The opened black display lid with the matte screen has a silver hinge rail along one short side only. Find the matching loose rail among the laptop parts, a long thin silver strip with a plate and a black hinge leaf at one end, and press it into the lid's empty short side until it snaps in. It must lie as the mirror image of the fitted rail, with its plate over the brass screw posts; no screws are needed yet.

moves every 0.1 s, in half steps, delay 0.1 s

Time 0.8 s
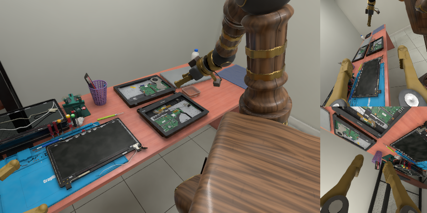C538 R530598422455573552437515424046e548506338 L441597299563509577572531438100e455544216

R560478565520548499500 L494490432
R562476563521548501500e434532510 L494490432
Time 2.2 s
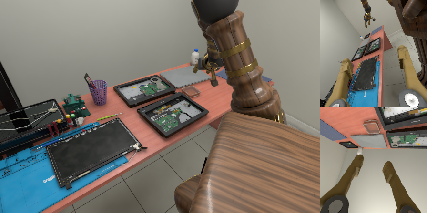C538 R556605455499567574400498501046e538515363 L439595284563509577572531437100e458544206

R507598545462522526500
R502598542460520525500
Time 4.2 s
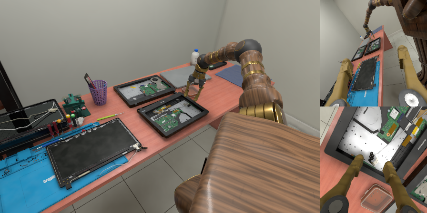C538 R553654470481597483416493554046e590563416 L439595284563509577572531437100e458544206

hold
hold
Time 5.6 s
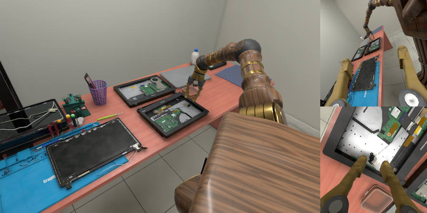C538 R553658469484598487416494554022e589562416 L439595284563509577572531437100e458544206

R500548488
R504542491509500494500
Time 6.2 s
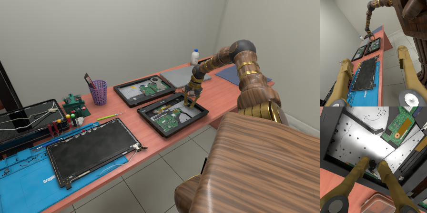C538 R552668468489599493416494554022e585564417 L439595284563509577572531437100e458544206

R505500496
hold
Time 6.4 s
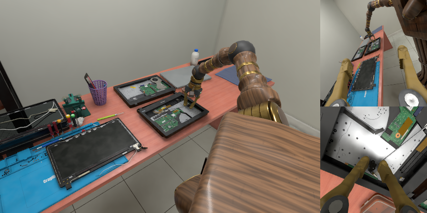C538 R552668468489599493416494554022e585565417 L439595284563509577572531437100e458544206

hold
R505498496500500500479
hold
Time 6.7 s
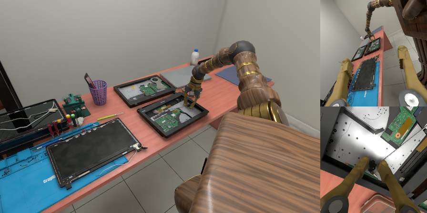C538 R552668468489599493416494554020e585565417 L439595284563509577572531437100e458544206

hold
hold
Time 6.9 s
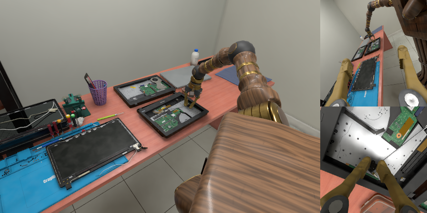C538 R552668468489599493416495554014e585565417 L439595284563509577572531437100e458544206

hold
hold
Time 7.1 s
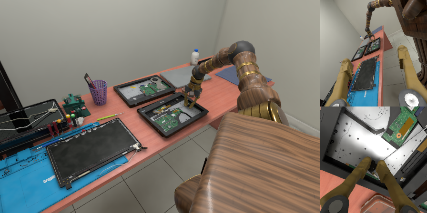C538 R552668468489599493416495554013e585565417 L439595284563509577572531437100e458544206

R505488496
R505476496
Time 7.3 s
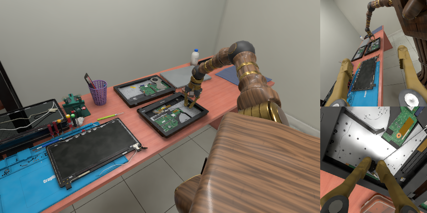C538 R552668468489599493416495554013e585565417 L439595284563509577572531437100e458544206

R505456496
R505434496
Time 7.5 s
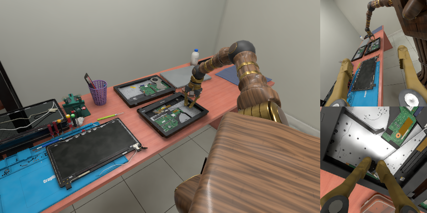C538 R552666468489599493416494554013e585563417 L439595284563509577572531437100e458544206

R503426495
R503432495500500500500
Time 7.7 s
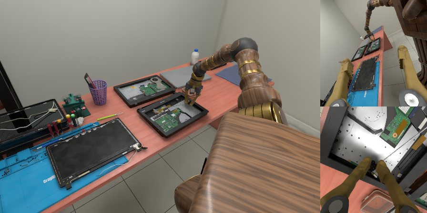C538 R552661468488599493416494554013e586560416 L439595284563509577572531437100e458544206

R505448496
R505468496
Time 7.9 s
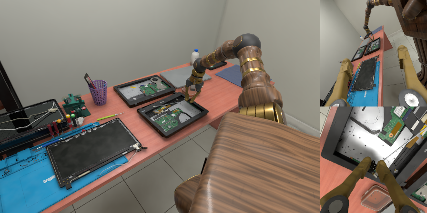C538 R552656468489599493416494554013e587556415 L439595284563509577572531437100e458544206

R505482496
hold
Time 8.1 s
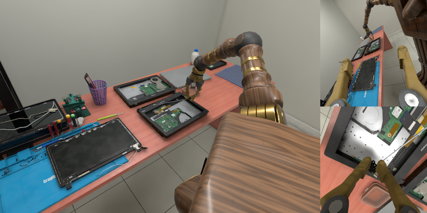C538 R552655468489599493416494554013e587556414 L439595284563509577572531437100e458544206

hold
hold
Re487518509
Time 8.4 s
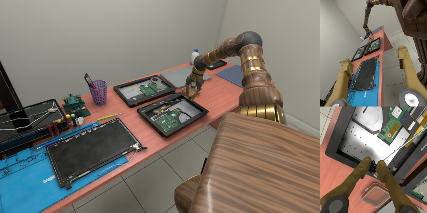C538 R552654468489599493416494554013e587556414 L439595284563509577572531437100e458544206

Re502526508
R506494494e518536509
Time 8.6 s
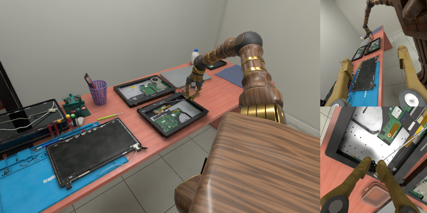C538 R552655468489599493416494554013e588556414 L439595284563509577572531437100e458543206

Re525544509
R507494493e526546507
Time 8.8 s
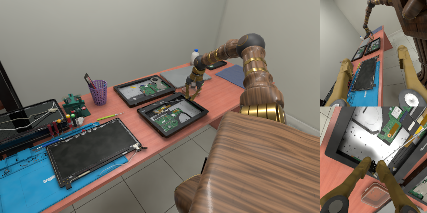C538 R552655468489599493416494554013e592559414 L439595284563509577572531437100e458544206

Re525548506
R510494492e523548505
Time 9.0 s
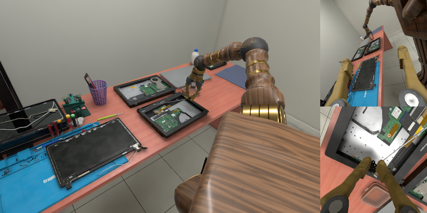C538 R552655468489599493416494554013e596562414 L439595284563509577572531437100e458544206

R510492492e517548506
R512492489500500500500e516548505
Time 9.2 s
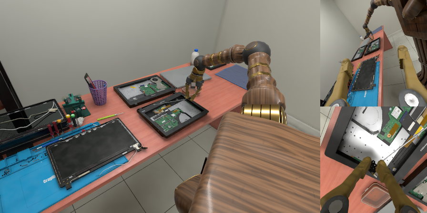C538 R552655468489599493416494554013e599566414 L439595284563509577572531437100e458544206

R512492489498500499500e508546505
Re500540507
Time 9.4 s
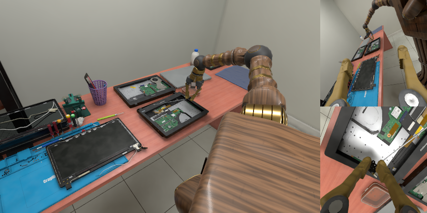C538 R552655468489599492416495554013e601569414 L439595284563509577572531437100e458544206

R559560438480506480500e516586505
R581586419480504473500e531616496 L504498498
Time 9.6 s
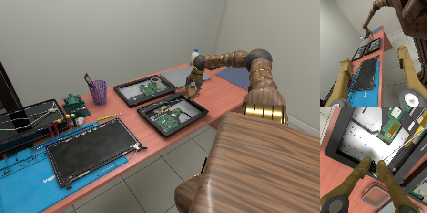C538 R554659466493599487417501555013e603573415 L439595284563509577572531437100e458544206

R507518445497506493500e533602493
R422426466516512520500e524554492
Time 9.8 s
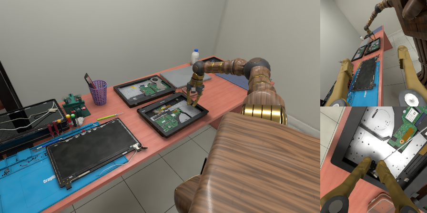C538 R555663463496599485418505556013e606585414 L439595285563509577572531437100e458543206

R381396445519520526500e514512497
R383422408510524521500
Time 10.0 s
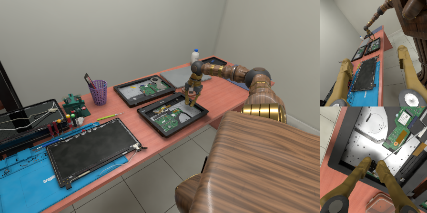C538 R547656461490599491420497560013e609591412 L439595284563509577572531437100e458543206

R394456387499526513500
R393470381494526510500
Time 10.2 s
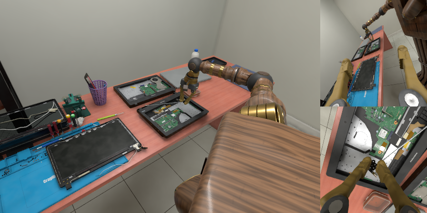C538 R536652452486599494427494568013e610592411 L439595284563509577572531437100e458544206

R394472380494528510500
R396476381495528508500e427386529
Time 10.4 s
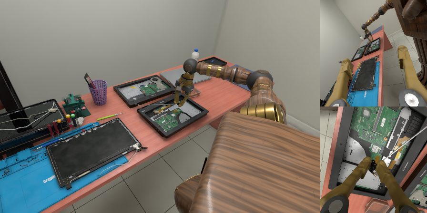C538 R528650443483598494433493574013e609589412 L439595284563509577572531437100e458544206

R398478382495530508500e410370530
R395480385495530508500e386352526
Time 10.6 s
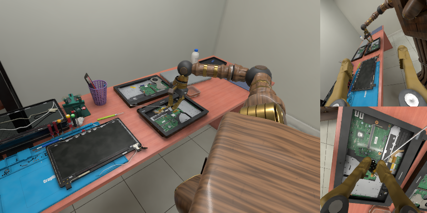C538 R519649435481598495439493579013e605583414 L439595284563509577572531437100e458543206

R393482386495530508500
R391486385495528508500
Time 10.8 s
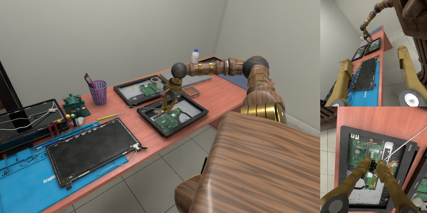C538 R510648427479598495446492584013e598573416 L439595284563509577572531437100e458544206

R389486384494528510500
R389488384494530510500
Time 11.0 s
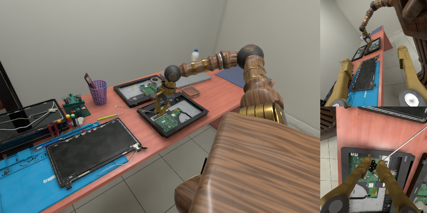C538 R501648418477597496453492588013e589564416 L439595284563509577572531437100e458544206

R390490382494530510500
R391492385494530506500e326440471
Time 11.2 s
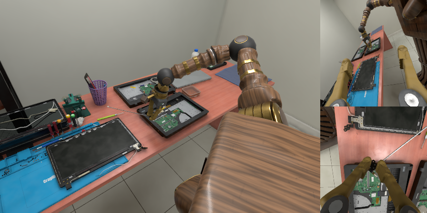C538 R495647412475597497459493591013e578557415 L439595284563509577572531437100e458544206

R391492385496530502500e320452458
R388494385498530499500e314464445
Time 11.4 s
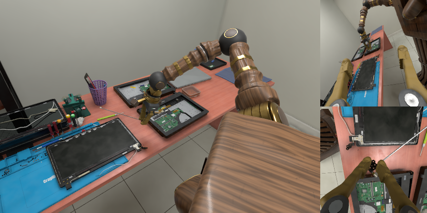C538 R486647404474597498467493594013e567552413 L439595284563509577572531437100e458543206

R388496385499530497500
R388498385499530494500
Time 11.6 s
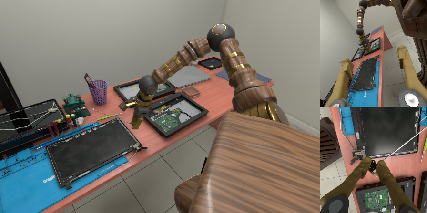C538 R477647395475597500475494597013e554548408 L439595284563509577572531437100e458543206

R390500387499530494500
R390500389499530494500
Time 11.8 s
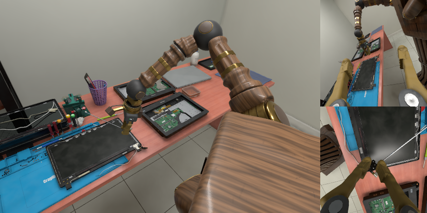C538 R466647385478598502485494599013e541546402 L439595284563509577572531437100e458543206

R390500389500530496500e354534406
R389502391502530494500
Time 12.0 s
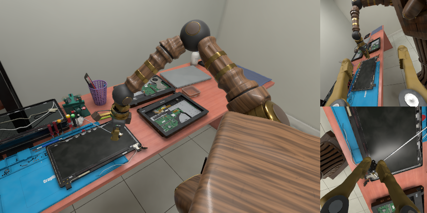C538 R457647376480598504493494600013e531545394 L439595284563509577572531437100e458543206

R391504392502532494500
R390506394502532494500
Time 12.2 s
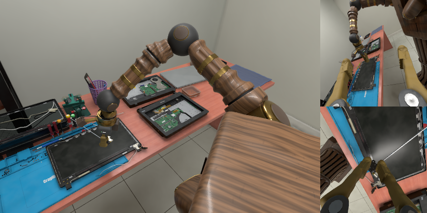C538 R450648370483598506500494600013e521548386 L439595284563509577572531437100e458543206

R392506395500532496500
R397506398500530496500
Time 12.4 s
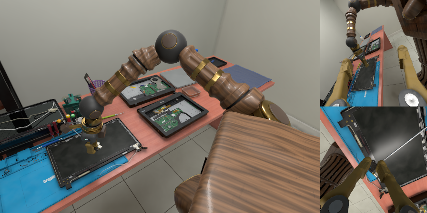C538 R441649362485599508509494599013e513551377 L439595284563509577572531437100e458543206

R402508404500528496500e411610386
R413506413500524496500e424622392
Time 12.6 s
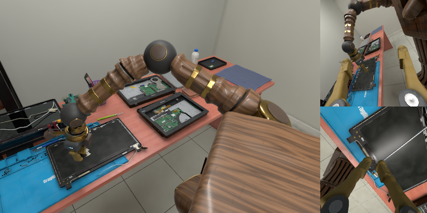C538 R433649355488599509516493598013e506557368 L439595284563509577572531437100e458543206

R424506425500522496500e438630393
R442506442499518497500
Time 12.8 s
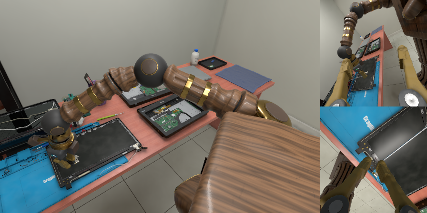C538 R424650347491599510524493597013e501564361 L439595284563509577572531437100e458543206

R462504456501514498500
R481502471500510500500
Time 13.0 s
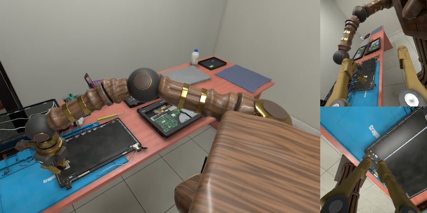C538 R420651343492599510527493596013e498570355 L439595284563509577572531437100e458543206

R495498482
hold
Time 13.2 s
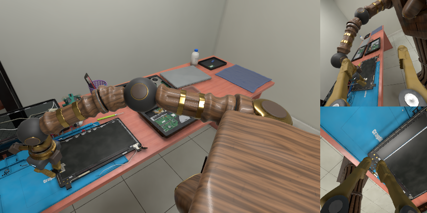C538 R419651342492599510529493595013e497573351 L439595284563509577572531437100e458543206

hold
hold
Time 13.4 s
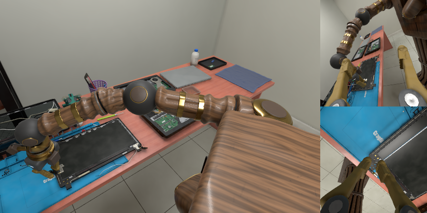C538 R418651342492599510529493595013e497573351 L439595284563509577572531437100e458543206

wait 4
R514496500
hold
hold
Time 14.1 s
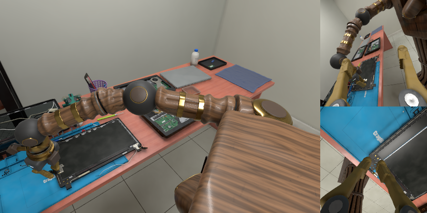C538 R418651342492599510529493595013e497573351 L439595284563509577572531437100e458543206

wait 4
R514502500e495548478 L504502498e484526525
R514514500e495562478 L504516498e484538525
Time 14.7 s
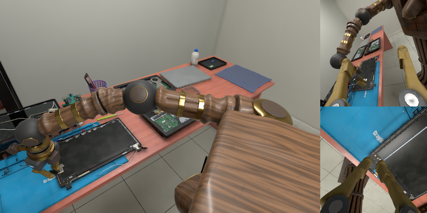C538 R418651342492599510529493595013e497573351 L439595284563509577572531437100e458543206

R514532500e493580477 L504534498e483556527
R513548499e493596477 L504550498e480570528
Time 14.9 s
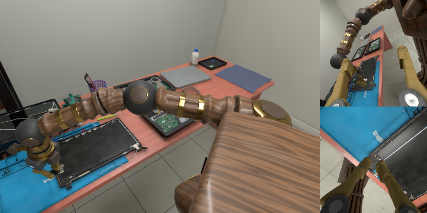C538 R419652342492599510529493595013e497576351 L439596284563509577572531437100e458545206

R512556500e493602477 L504558498e480576528
R513554499e493600477 L504556498e481576526
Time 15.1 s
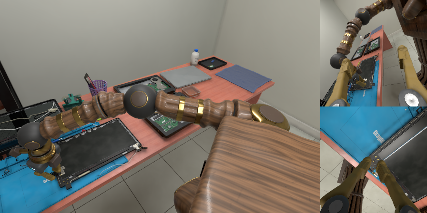C538 R419657342492599510529493595013e497580351 L439601284563509577572531437100e458550206

R513540499e495586478 L504542498e484564525
hold
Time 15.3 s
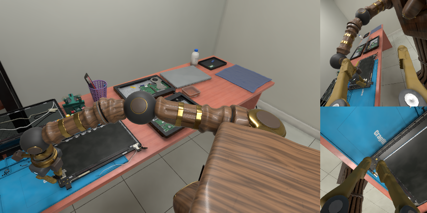C538 R418661342492599510529493595013e497585350 L439605284563509577572531437100e458554206

hold
R513498501
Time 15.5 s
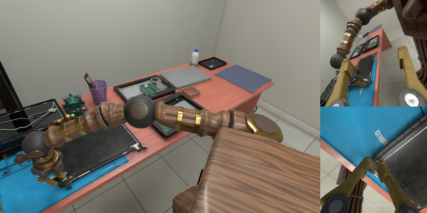C538 R418663342492599510529493595013e497586350 L439607284563509577572531437100e458556206

hold
hold
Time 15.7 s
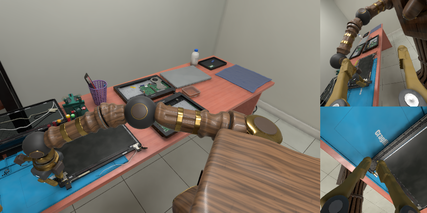C538 R419663342492599510529493595013e497586351 L439607284563509577572531437100e458556206

hold
R517508492498500503500
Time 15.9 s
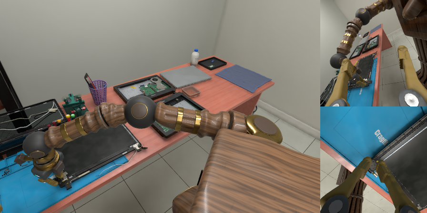C538 R419663342492599510529493595013e497586351 L439607284563509577572531437100e458556206

R520520487497500505500
R521528485497500505500
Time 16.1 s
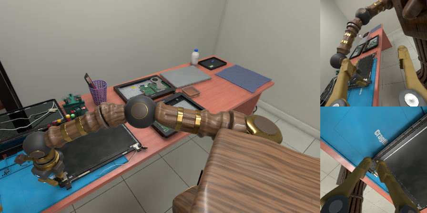C538 R419664342491599509529494595013e498585352 L439607284563509577572531437100e458556206

R518528490
R513526494
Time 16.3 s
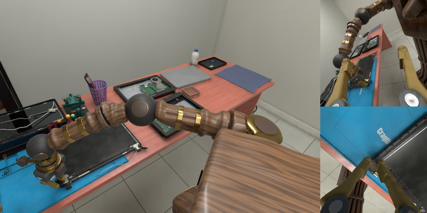C538 R420667340490599508529495595013e498585353 L439607284563509577572531437100e458556206

R511522498
R508514498
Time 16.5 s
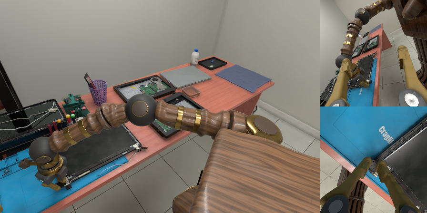C538 R420669340490599508529495595013e498586352 L439607284563509577572531437100e458556206

R506508499
R504506500
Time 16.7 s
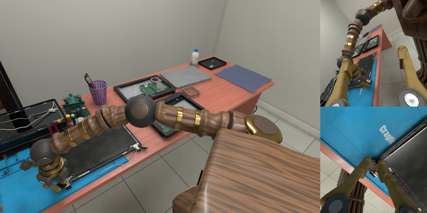C538 R420670340490599508529495595013e497587352 L439607284563509577572531437100e458556206

R504504500
R507502500
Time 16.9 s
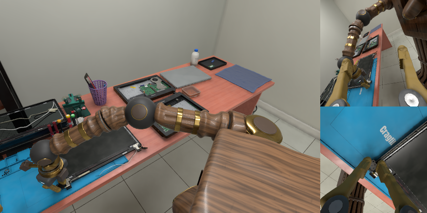C538 R420671340490599508529495595013e497588351 L439607284563509577572531437100e458556206

hold
hold
